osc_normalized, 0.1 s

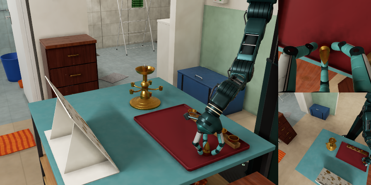R 456 453 31, 0 0 -100, -93 -36 0, 38, tips 0 -27 153, 23 14 153, -24 14 152. Base. Camera 809 1338 677, -9 -91 -40, -99 11 -1

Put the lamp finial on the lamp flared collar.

[0.002, 0.001, -0.004, 0.000, 0.000, 0.000, 0.48, 0.000, 0.000, 0.000, 0.000, 0.000, 0.000, 0.000, 0.000, 0.000, 0.000, 0.000, 0.000]
